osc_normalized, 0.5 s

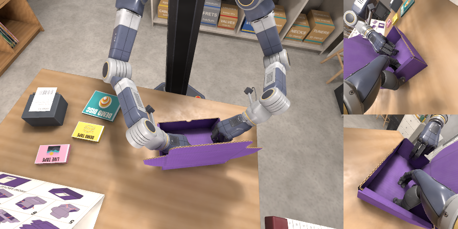R 536 -61 777, 0 0 -100, -10 99 0, 41, tips 16 18 124, 24 75 125, 6 72 124, -10 42 58, -22 41 53. L 508 121 804, 23 -1 -97, -9 100 -4, 11, tips 15 -39 123, 23 -65 125, 6 -64 125, -10 -43 56, -22 -42 51. Base. Camera 786 -120 1475, -50 6 -86, 3 100 5

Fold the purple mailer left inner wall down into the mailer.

[0.000, 0.000, 0.000, 0.000, 0.000, 0.000, 0.47, 0.000, -0.007, 0.005, 0.000, 0.000, 0.000, 0.000, 0.007, 0.000, 0.000, 0.000, 0.000, 0.000, 0.000, 0.000, -0.001, -0.006, -0.010, -0.007, 0.119, -0.006, 0.99, 0.005, -0.036, -0.025, -0.001, 0.013, -0.009, 0.003, 0.012, -0.006, 0.000, 0.000, 0.000, 0.000, 0.000, 0.000, 0.000, 0.000, 0.000]
